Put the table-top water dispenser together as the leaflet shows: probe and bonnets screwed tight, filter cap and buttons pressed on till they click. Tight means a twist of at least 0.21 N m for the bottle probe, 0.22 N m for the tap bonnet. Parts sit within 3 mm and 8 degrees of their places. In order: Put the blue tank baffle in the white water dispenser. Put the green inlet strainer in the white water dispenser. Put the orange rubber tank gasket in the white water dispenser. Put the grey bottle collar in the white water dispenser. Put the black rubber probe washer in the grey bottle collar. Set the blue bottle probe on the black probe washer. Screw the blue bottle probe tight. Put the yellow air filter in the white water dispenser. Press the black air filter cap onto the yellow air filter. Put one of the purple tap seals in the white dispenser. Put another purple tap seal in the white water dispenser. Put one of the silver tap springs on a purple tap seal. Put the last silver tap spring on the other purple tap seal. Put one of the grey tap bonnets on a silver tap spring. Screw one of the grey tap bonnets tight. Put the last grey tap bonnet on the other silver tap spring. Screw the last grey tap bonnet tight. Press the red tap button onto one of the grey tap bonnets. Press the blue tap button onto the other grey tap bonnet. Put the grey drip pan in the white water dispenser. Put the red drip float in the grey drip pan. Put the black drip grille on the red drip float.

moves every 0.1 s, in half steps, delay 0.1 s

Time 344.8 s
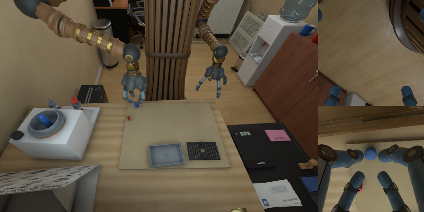C549 R473659399500600500569500428042t500469679i531500679m500531679r469500679e379549420 L606686462511599500403510478196t500610679i610500679m500390679r390500679e584609564

R502540502
R502544502e506524500
R502538502e506520500
R502528502e504518502
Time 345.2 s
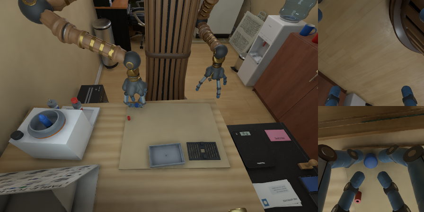C549 R473668399500600500569500428042t500469679i531500679m500531679r469500679e381554420 L606686462511599500403510478196t500610679i610500679m500390679r390500679e584609564

R502514502e502510502
R500504502
hold
Rt500503500i497500500m500497500r503500500
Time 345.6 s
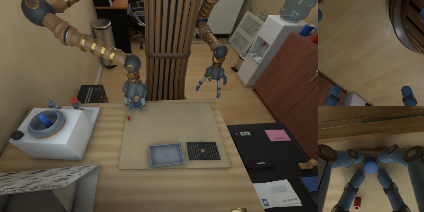C549 R473671399500600500569500428042t500469679i531500679m500531679r469500679e382557420 L606686462511599500403510478196t500610679i610500679m500390679r390500679e584609564

Rt500505500i495500500m500494500r505500500
Rt500505500r506500500
Rt500505500i495500500m500494500r506500500
Rt500505500i495500500m500494500r506500500
